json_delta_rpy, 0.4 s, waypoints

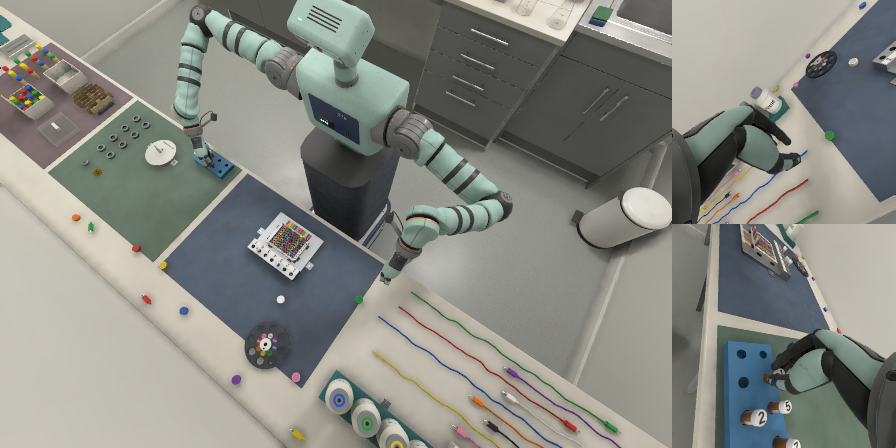R 394 -384 52, 0 0 -100, 70 71 -1, 6, tips 13 29 105, 20 45 105, 6 50 106. L 403 398 191, 0 0 -100, -100 -9 0, 7, tips 13 -25 104, 13 -53 106, 6 -37 62. Base. Camera 629 411 1012, -30 -24 -92, -59 81 -2

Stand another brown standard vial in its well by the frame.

{"right": {"position": {"x": 1.2, "y": 4.1, "z": 59.5}, "rotation": {"roll": 0.0, "pitch": 0.1, "yaw": -0.5}, "grip": 0.00, "thumb": {"thumb_x": -0.2, "thumb_y": 5.8, "thumb_z": -1.6}, "index": {"index_x": -0.4, "index_y": -0.6, "index_z": -0.6}, "middle": {"middle_x": -0.3, "middle_y": -4.3, "middle_z": -1.7}}, "left": {"position": {"x": -0.1, "y": 0.2, "z": 0.0}, "thumb": {"thumb_x": 0.0, "thumb_y": -0.1, "thumb_z": 0.0}, "index": {"index_x": -0.2, "index_y": 0.1, "index_z": 0.0}, "middle": {"middle_x": 0.0, "middle_y": 0.0, "middle_z": 0.1}}, "base": {"forward": 0.0, "left": 0.1, "turn_left": 0.0}}
